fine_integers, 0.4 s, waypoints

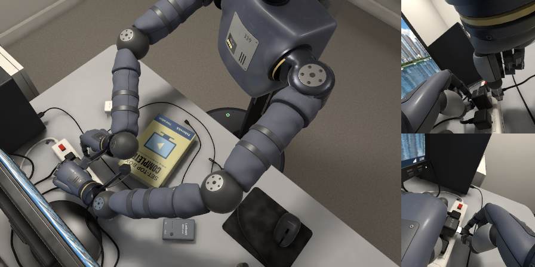R 615 13 60, 31 -1 -95, 24 -97 9, 1, tips 15 36 123, 16 60 126, 7 45 63, -10 43 56, -22 42 51. L 678 35 65, 18 -53 -83, -44 71 -55, 0, tips 15 -37 124, 16 -56 126, 6 -43 74, -10 -40 66, -21 -39 59. Base. Camera 566 522 1028, -27 -40 -88, -89 45 7
61490,1255,6006,30253,3882,4855,129,1461,3595,12350,1567,5974,12560,660,4473,6263,-1000,4303,5579,-2204,4202,5092,67793,3455,6471,-7582,28615,-9116,0,1510,-3736,12448,1598,-5602,12577,634,-4328,7425,-990,-4048,6601,-2147,-3934,5929,0,0,0

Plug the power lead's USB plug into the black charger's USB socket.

61617,1253,6097,29796,3924,4931,0,2169,6569,10903,2236,2649,10865,656,4480,6264,-1007,4312,5530,-2166,4202,5096,67597,3167,6437,-7582,28640,-9148,0,2159,-3786,12447,1566,-5620,12578,634,-4329,7437,-997,-4016,6650,-2123,-3934,5933,-3,0,0
